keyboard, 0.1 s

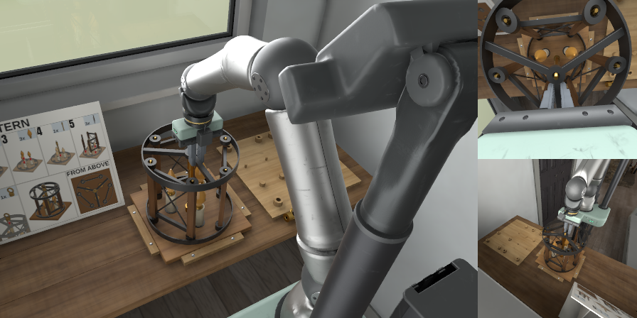R -36 724 791, 0 100 0, 86 0 52, 12. Camera 1719, 6 67 74, 100 -10 0

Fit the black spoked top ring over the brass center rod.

> f1 z16
